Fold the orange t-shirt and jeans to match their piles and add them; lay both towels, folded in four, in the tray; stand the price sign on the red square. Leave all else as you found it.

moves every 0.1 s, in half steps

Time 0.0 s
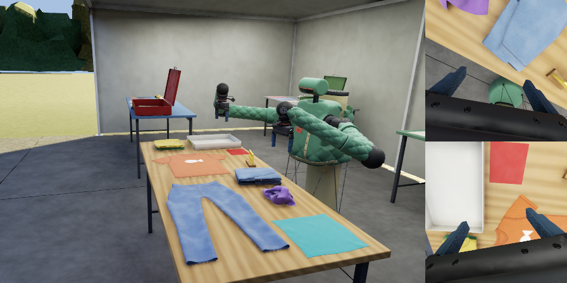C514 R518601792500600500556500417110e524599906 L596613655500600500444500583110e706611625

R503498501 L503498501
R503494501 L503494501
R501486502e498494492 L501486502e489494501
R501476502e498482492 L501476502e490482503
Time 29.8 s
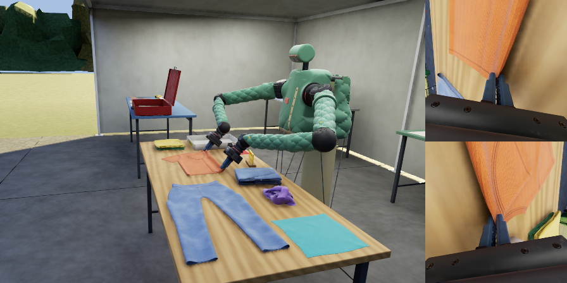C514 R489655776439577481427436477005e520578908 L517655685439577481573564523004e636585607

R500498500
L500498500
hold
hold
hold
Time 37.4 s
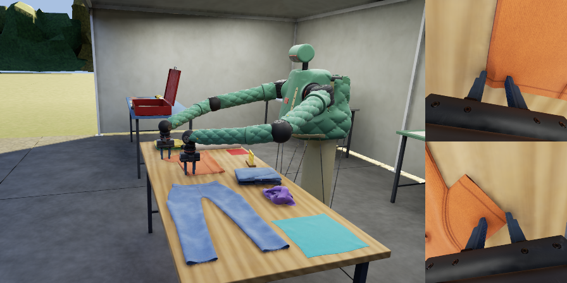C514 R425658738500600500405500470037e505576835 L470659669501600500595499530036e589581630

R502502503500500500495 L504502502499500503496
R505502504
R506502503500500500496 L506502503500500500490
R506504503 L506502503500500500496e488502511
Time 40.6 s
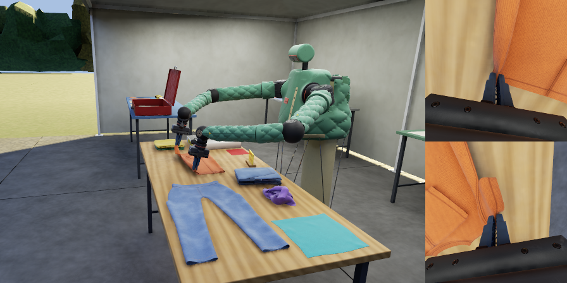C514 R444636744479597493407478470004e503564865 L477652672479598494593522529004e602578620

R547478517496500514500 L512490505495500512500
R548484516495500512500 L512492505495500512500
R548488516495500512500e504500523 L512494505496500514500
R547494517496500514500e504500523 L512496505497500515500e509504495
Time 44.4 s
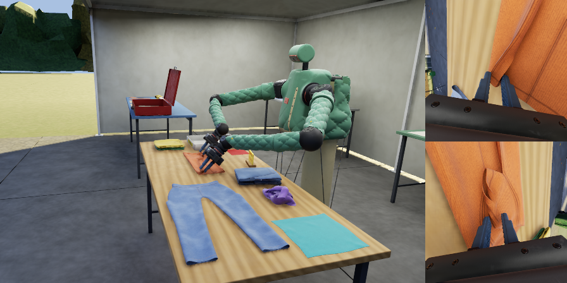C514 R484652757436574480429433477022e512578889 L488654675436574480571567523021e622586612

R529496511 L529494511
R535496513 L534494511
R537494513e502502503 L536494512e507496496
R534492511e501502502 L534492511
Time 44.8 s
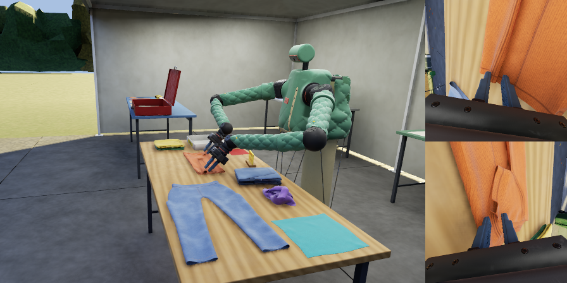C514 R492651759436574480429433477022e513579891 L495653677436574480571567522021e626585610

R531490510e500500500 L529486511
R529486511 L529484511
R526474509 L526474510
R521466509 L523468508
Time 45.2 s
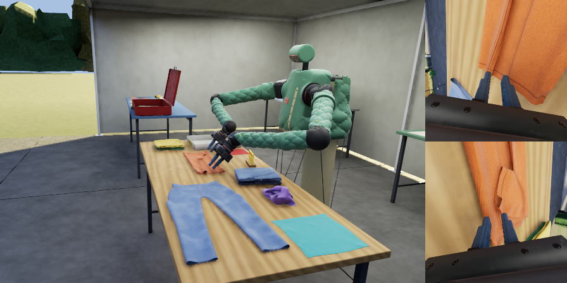C514 R497648761436574480429433477022e513578893 L501649679436574480571567522021e629584609

R513464507499500498500 L515464506501500497500
R506466503500500496500 L506464503502500495500
R504464502502500492500 L502462503502500492500
R501464502502500492500 L499464503502500492500
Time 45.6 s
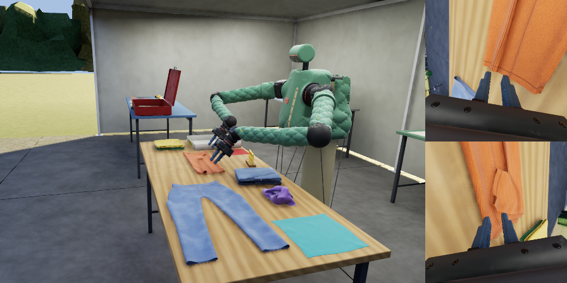C514 R499640761439577480427436476022e512574894 L502642680439577481573564523021e629580607

R498462501502500492500 L498462501502500492500
R498462501502500492500 L498460501502500492500
R498464501503500494500e493476492 L498462501501500493500
R498466501502500495500e493474492 L498466501502500495500
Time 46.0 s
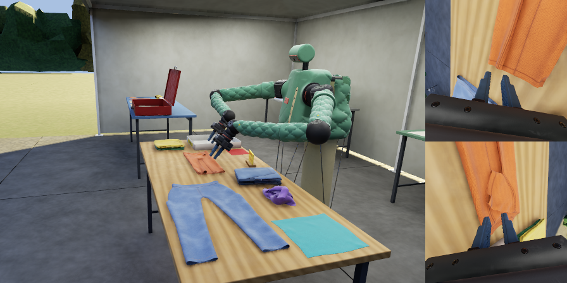C514 R498633761443580482423441475022e511569894 L502634679444581482577559524021e628576607

R498474501502500495500e495484496 L496472500502500496500
R498482501 L498482501501500497500
R498488501 L501490502
L501494502499500498500
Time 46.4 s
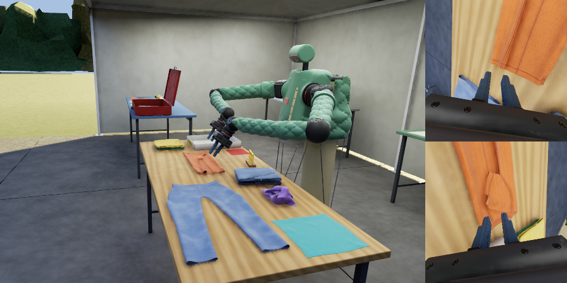C514 R497630761445582482422442475022e511566894 L501631679445582483578558525021e627574607

hold
hold
R501498506498506497500 L490496510499506498500
R500498512496514493503 L479496519498512492503e462494514
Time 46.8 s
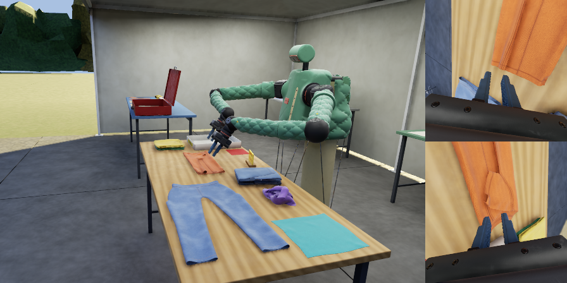C514 R497630762446583484420444478022e511566894 L500631680446583484580556522021e626574607

R497500515493520492500 L466498529498520488500e446490522
R496500518491524489500 L453498535496526484505
R495500519490526487500 L452498541495528482500
R495500519490526487504 L455496542496528484500
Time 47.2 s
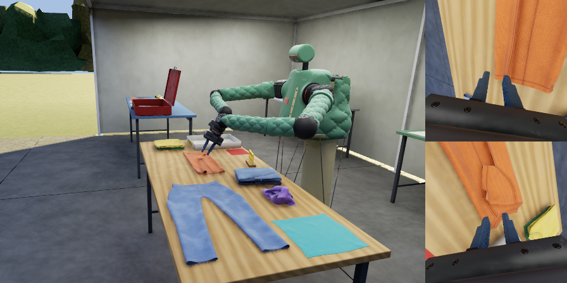C514 R496630765451586488413450497029e512568896 L489632688455589491589546504026e614571612

R498500517491528489500 L456496543496528484500
R498500517491528489500 L458496544496528484504
R497502515489526488500 L459498549496530484500
R497504515490526490504 L462498547496528484500
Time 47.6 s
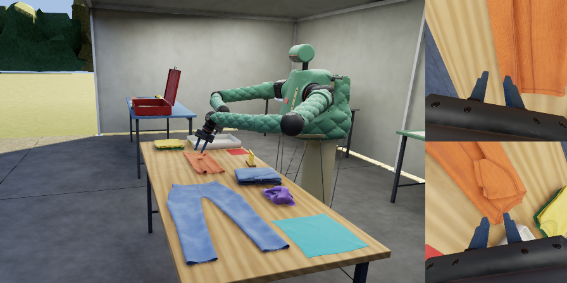C514 R495631768457590491411459518033e514571899 L480632697465594497592534483030e600569620

R496504514491526489500 L464498550496528484500e427488550
R498504513490526487500 L464498550495528482505e426490556
R500506512490526487500 L467498551494528485500
R497506511491528489504 L470500556496528484500
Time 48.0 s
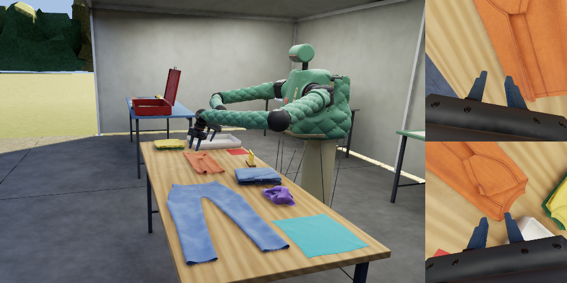C514 R494633771464593492413469539037e515574901 L472633709477597500590521461035e586567630

R497506511491528489500 L471500555496528484500
R499506510491526489500e503510501 L471500555496528484503
R499508507491526489500 L475502558496528484500
R498506505490526487504 L478500558496528484500
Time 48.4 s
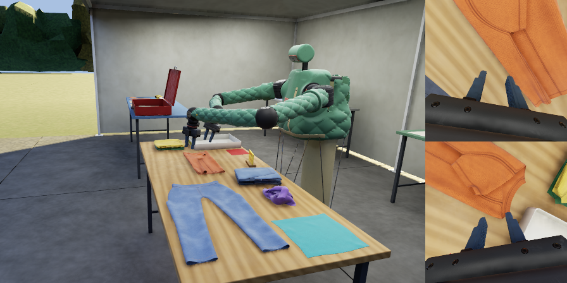C514 R493635773471595493421480558041e516576902 L465633721490599500581509442038e573566642

R500508504490528487500 L479502560496528484500e437502579
R500508504491528489500 L482504561496528484500e443500578
R499514503491528489500 L484510562498530488500e446508579
R497516502491528489500 L485516563499530489503e454516577
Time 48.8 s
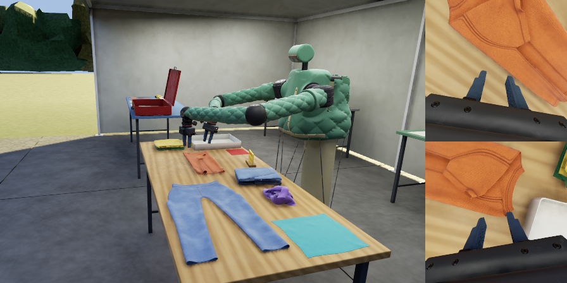C514 R492638774478597492434492575041e518580904 L460636735501600499566499425038e561565657

R497522502491530489500 L486524568500530488500e452524587
R496526500492530491500 L487530570500530488500e456524589
R496530500492530491500 L487536571501530490500
R496534500493530488500 L488540573500530488500
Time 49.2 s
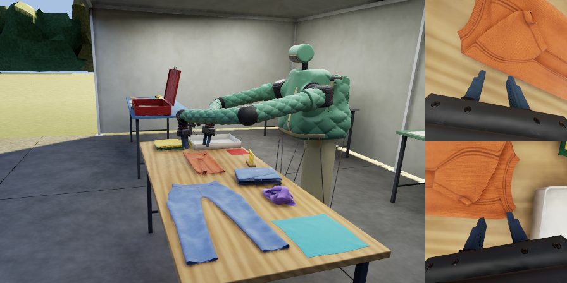C514 R490645775485598490453502588041e520585904 L457644751510599498547494412041e553569673

R495530498494528490500 L492540567499528489500
R496526498493522492500 L493532557501524493500
R498518497494516494500 L498524545502518495500
R499512498495512496500 L501514530501512497500
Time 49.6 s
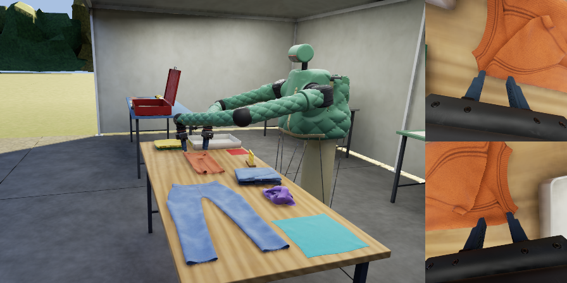C514 R489651775489599488468508594041e521590904 L455651763516599496532491406041e547574689

L502504512
R503498498500502500500
L502496499500500500500
hold
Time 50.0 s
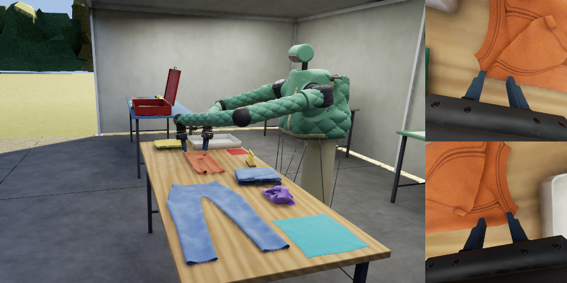C514 R489651774490599487470509595041e522591904 L455652764516599496530491405041e547575691

hold
hold
hold
R503496498 L502496496
R504496495 L504496495
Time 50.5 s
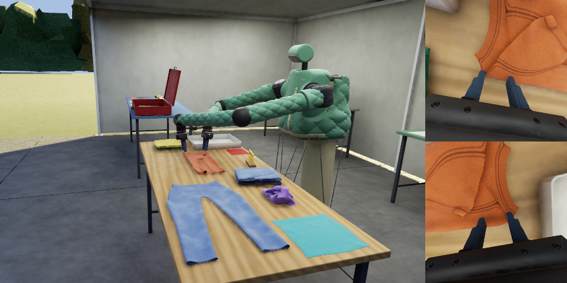C514 R489652775490599487470509595041e522591904 L455652764516599496530491405041e547575691

hold
hold
hold
R502500499 L503500498
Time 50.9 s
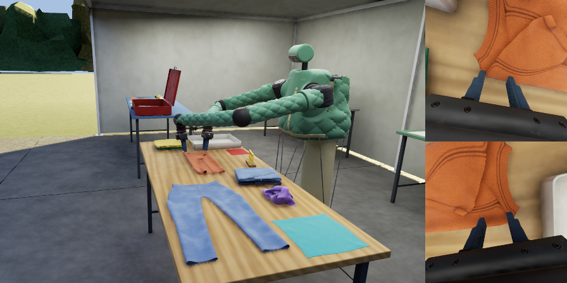C514 R489652774490599487470509595041e522591904 L455652763516599496530491405041e547575691

R502506499 L503504498
R504510500 L503510498e496506521
R504512500 L504512500e493508525
R504514500 L506512499
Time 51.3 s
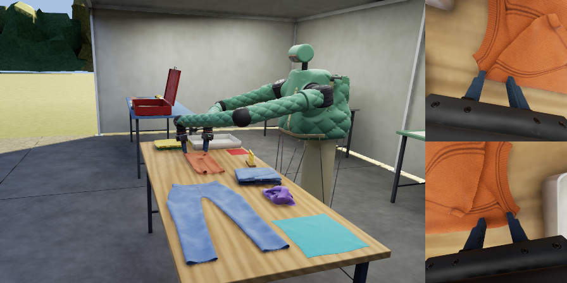C514 R489654774490599487470509595041e522592904 L455654763516599496530491405041e547575691

R504514500 L506514499
R504514500 L505512497
R504510500 L503510498500500500497
R503506498 L503508498
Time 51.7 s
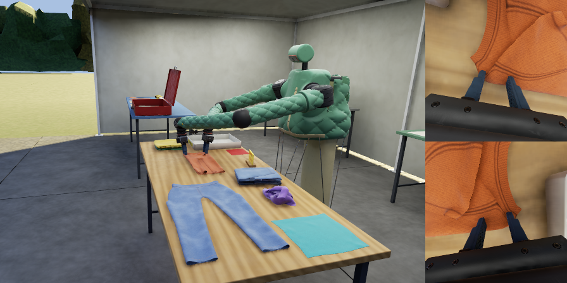C514 R490657774490599487470509595040e523593904 L456657763516599496530491405041e547577691

R502504499 L504504500
L504504500
hold
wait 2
L503502498500500500503
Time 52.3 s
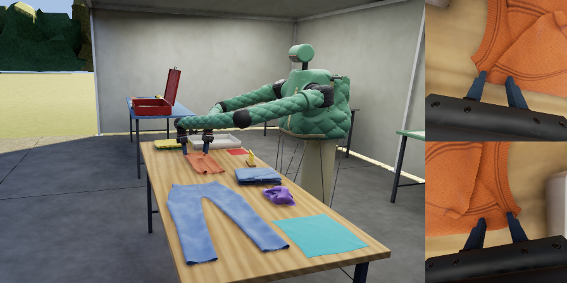C514 R490658774489599488470509595040e523593904 L456658763516599496530491405038e547577691

hold
hold
hold
R503504498500500500495 L505502497500500500494
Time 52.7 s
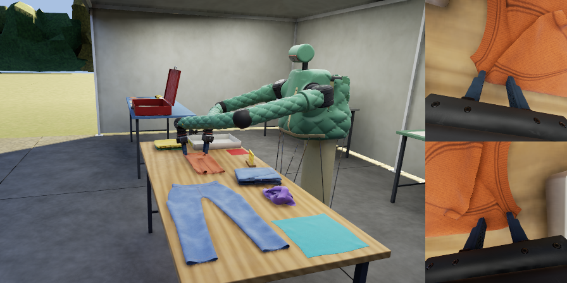C514 R490658774489599488470509595040e523593904 L456658763516599496530492405041e547577691

R504504495500500500490 L505502497500500500490
R503504494500500500490 L506502494
R503502494500500500497 L506502494497500499497
R504502495 L505502493
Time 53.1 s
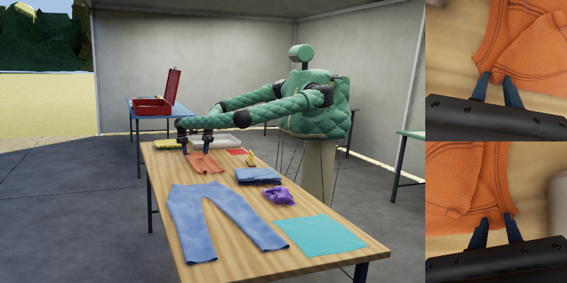C514 R490658773489599488470508595030e522594903 L456658763516599496530491405028e547577691

R504502495498500501493 L505500493500500500496
R503502494 L505502493
R503502494500500500496 L505502493500500500496
R503502494 L505500493
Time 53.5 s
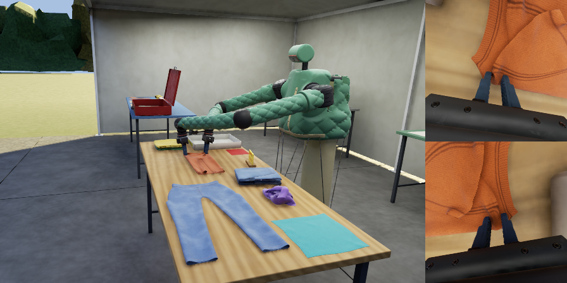C514 R491658773489599488470508595021e522594902 L456658761516599496530491405020e548577689

R503502494500500500495 L505500493500500500496
R504502495 L506500494
R504502495500500500496 L506500494500500500496
R503502494 L506500494
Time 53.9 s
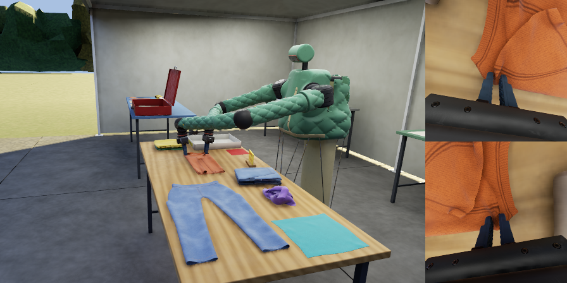C514 R491658772489599488470508595013e522594901 L457658760516599496530492405013e548577688

R503502494500500500493 L506500494499500498493
R505502493500500500493 L505500493499500498494
R505502493 L505500493500500500500
R503502494
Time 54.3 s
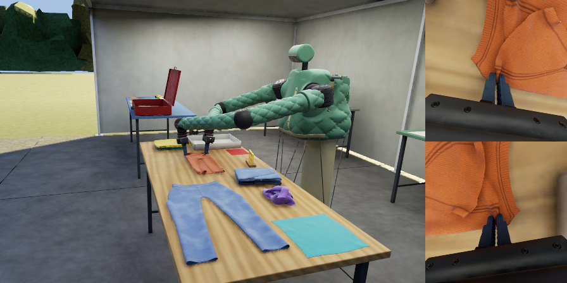C514 R491658770489599488470508595006e521594900 L457658759516599496530491405006e549577687

hold
R503502498500500500490
hold
R502502499
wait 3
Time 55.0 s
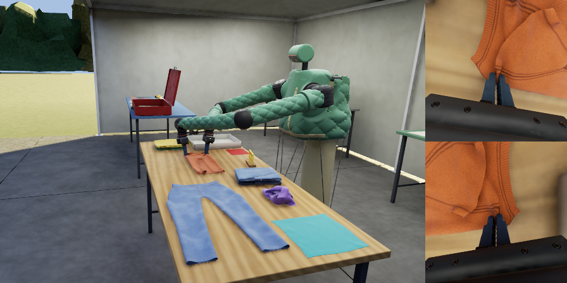C514 R491658770489599488469508595005e521595900 L457658759516599496530491405006e549577687

R502490496503500501500 L504490495503500501500
R502478492505500502500 L505476493505500502500
R504460486509500504500e480482468 L505458488511500503500
R507448487512500505500e477474467 L505446488512500505500
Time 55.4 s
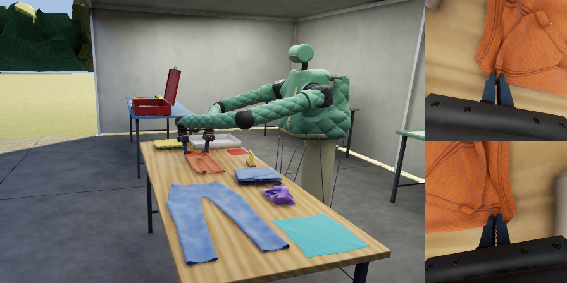C514 R491652768487599493469503595004e519592897 L457652757514599501530497405005e550576682

R506442485508500502500 L505442488508500502500
R507442487 L506442490
R503442489 L504444491e497476499
R503444489 L503444489
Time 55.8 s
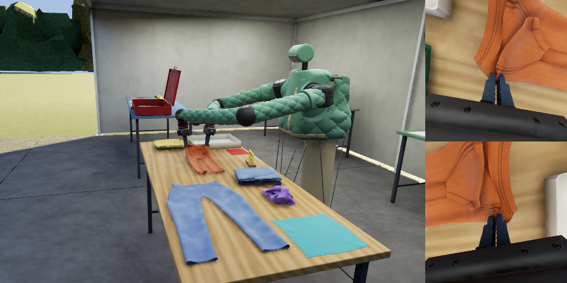C514 R492640766487599495469501595004e516587894 L458640755514599504530499405005e551571677

R504444486 L502444487
R504444486 L502442487501500502500
R504444486 L505442488
R502444487 L505444488
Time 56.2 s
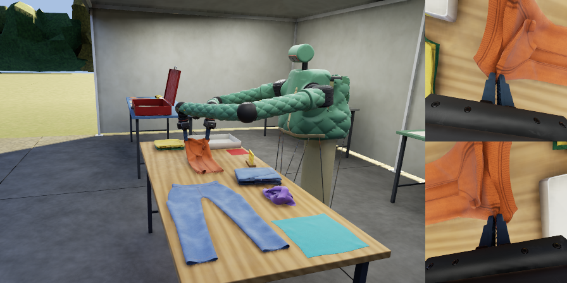C514 R492628763487599495469500595004e513582891 L458628753513599504530500405005e552565674

R503448489 L502448487e494478506
R502456492 L503456489
R501464493 L503466494
R503476494 L502474495
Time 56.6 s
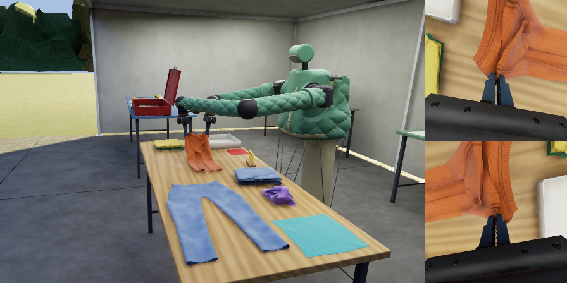C514 R492620762487599495469501595004e512579889 L458620751513599504530500405005e552560672

R502488496 L502486496
R502494499501502502500
hold
hold
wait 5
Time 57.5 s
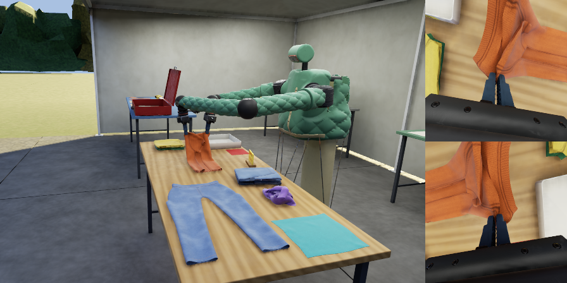C514 R492619761487599496470500595004e511578888 L458619751513599504530500405005e552559671

R503484494 L502484496
R505470488e491486480 L503468494
R506454483 L503452489
R507442480 L502442487
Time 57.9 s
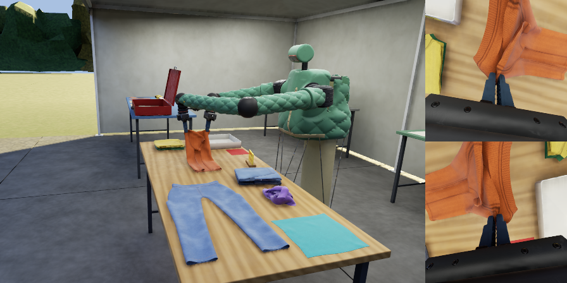C514 R492613759486599496470500595004e510575886 L458613750513599504530500405005e553556670

R505438481 L502438487
R504436482 L501436486e493474511
R503438485 L501438486e493474511
R502436487e491490484 L502436487e494472510
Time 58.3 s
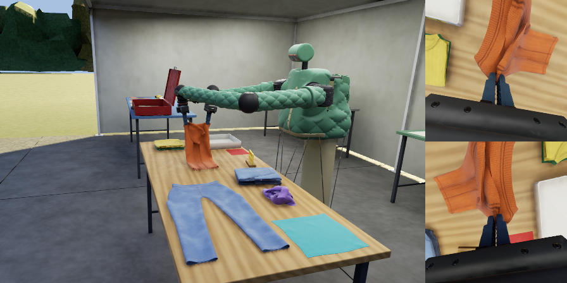C514 R493600756486599496470500595004e507568881 L458600747513599504530500405005e553549669

R501442490e490480478 L504440486
R499436489e489462481 L502436487
R500434491e490442487 L502434487
R501436493e492440491 L502438487
